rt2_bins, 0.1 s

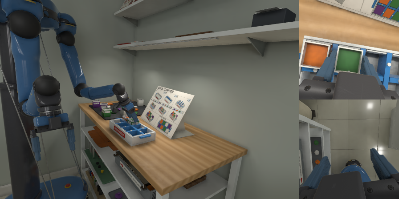R 309 -488 925, 20 -24 -95, -76 -65 0, 94. L 563 14 881, 42 24 -88, 51 -86 0, 56. Base. Camera 563 -1026 1232, 9 97 -20, 99 -8 6

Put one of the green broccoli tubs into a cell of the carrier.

0 128 128 128 128 128 128 0 128 128 127 128 128 128 131 128 128 128
